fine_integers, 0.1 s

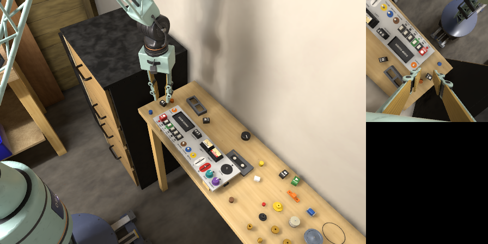R 701 138 99, 0 -2 -100, -65 76 -1, 41. Base. Camera 331 -625 947, 33 54 -78, 84 -55 -2
70100,13822,9891,10899,-29365,242,4115,0,0,0

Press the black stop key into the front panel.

71345,16227,9391,6730,-30711,52,4114,2,3,-2
